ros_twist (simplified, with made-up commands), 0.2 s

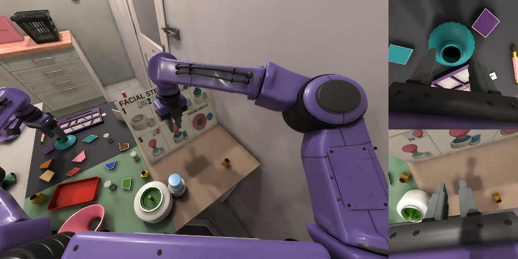R 450 91 201, 0 0 -100, 59 -81 0, 22. L 487 685 66, 0 0 -100, 11 99 0, 55. Base. Camera 127 3 568, 64 2 -77, 4 -100 0

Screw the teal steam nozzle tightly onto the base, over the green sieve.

right_twist: {linear: {x: 0.000, y: 0.000, z: 0.000}, angular: {x: 0.00, y: 0.00, z: 0.00}}
right_gripper: {position: 0.022}
left_twist: {linear: {x: -0.010, y: -0.010, z: -0.033}, angular: {x: 0.00, y: -0.02, z: 0.00}}
left_gripper: {position: 0.055}
cmd_vel: {linear: {x: 0.000, y: 0.000}, angular: {z: 0.00}}
